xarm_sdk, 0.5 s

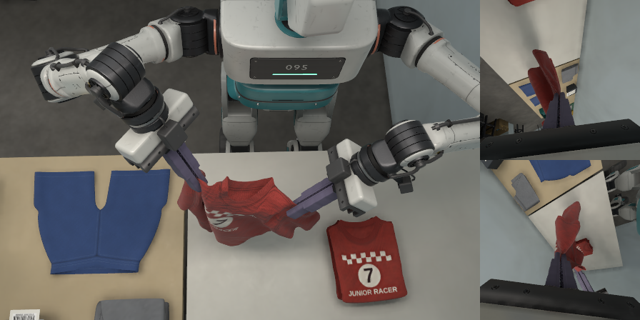R 433 -198 503, 38 35 -86, -80 58 -11, 3. L 465 -16 405, 29 -64 -71, 94 5 34, 3. Base. Camera 621 -116 1246, -29 -1 -96, 0 100 -1
right.set_servo_cartesian([432.9, -198.2, 503.0, -172.4, 30.0, -122.2])
right.set_gripper_position(18)
left.set_servo_cartesian([464.8, -15.7, 404.7, 154.6, 38.4, 76.7])
left.set_gripper_position(17)
base.move(0.0, 0.0, 0.0)

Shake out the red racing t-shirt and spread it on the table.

right.set_servo_cartesian([431.8, -212.9, 494.3, -159.3, 26.9, -105.0])
right.set_gripper_position(5)
left.set_servo_cartesian([449.4, -10.6, 432.6, 150.1, 29.3, 80.1])
left.set_gripper_position(3)
base.move(-0.1, 0.0, 0.0)
